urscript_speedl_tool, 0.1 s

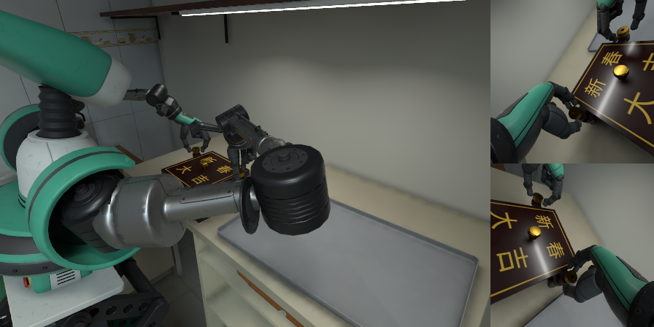R -33 407 741, 0 100 -2, 17 1 99, 31, tips 15 23 124, 24 70 125, 6 70 126, -10 40 65, -21 38 58. L -189 407 925, 0 100 -1, -98 0 -19, 30, tips 15 -25 124, 24 -69 125, 6 -69 125, -10 -42 63, -21 -40 58. Base. Camera 529, -1 46 89, 100 3 0

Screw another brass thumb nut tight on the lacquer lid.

speedl(in_tool([0.000, 0.000, 0.000, 0.00, 0.03, -1.70]), a=5) # right
rq_move(171) # right
set_thumb([0.000, 0.000, 0.000]) # right
set_index([0.000, 0.000, 0.000]) # right
set_middle([0.000, 0.000, 0.000]) # right
set_ring([0.000, 0.000, 0.000]) # right
set_little([-0.003, 0.000, 0.010]) # right
speedl(in_tool([0.004, 0.003, -0.004, -0.02, 0.04, -1.70]), a=5) # left
rq_move(176) # left
set_thumb([0.000, 0.000, 0.000]) # left
set_index([0.000, 0.000, 0.000]) # left
set_middle([0.000, 0.000, 0.000]) # left
set_ring([0.000, 0.000, 0.000]) # left
set_little([0.000, 0.000, 0.000]) # left
set_base([0.000, 0.000, 0.00])
